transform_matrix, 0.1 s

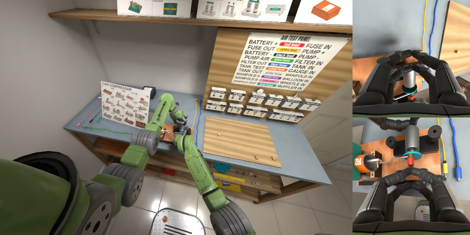R 541 95 67, 55 22 -81, 3 -97 -25, 0, tips 18 -6 143, 18 5 143, -18 5 143, -18 -5 143. L 687 102 75, 17 -40 -90, 0 -91 41, 0, tips 18 8 144, 18 -6 145, -18 -3 142, -18 9 145. Base. Camera 111 19 772, 65 15 -74, 23 -97 0
right matrix: 0.836 0.032 0.547 0.541 -0.109 -0.969 0.223 0.095 0.537 -0.246 -0.807 0.067; gripper: 0.000; thumb: 0.018 -0.006 0.143; index: 0.018 0.005 0.143; middle: -0.018 0.005 0.143; ring: -0.018 -0.005 0.143
left matrix: 0.985 -0.001 0.170 0.687 0.068 -0.912 -0.404 0.102 0.156 0.409 -0.899 0.075; gripper: 0.000; thumb: 0.018 0.008 0.144; index: 0.018 -0.006 0.145; middle: -0.018 -0.003 0.142; ring: -0.018 0.009 0.145
base: 0.000 0.000 0.000

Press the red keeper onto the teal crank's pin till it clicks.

right matrix: 0.837 0.032 0.547 0.540 -0.109 -0.969 0.223 0.095 0.537 -0.246 -0.807 0.067; gripper: 0.002; thumb: 0.018 -0.010 0.144; index: 0.018 0.010 0.145; middle: -0.018 0.009 0.145; ring: -0.018 -0.009 0.145
left matrix: 0.986 -0.005 0.166 0.684 0.063 -0.913 -0.404 0.101 0.154 0.409 -0.900 0.070; thumb: 0.018 -0.015 0.130; index: 0.018 0.025 0.122; middle: -0.018 0.022 0.124; ring: -0.018 -0.024 0.122
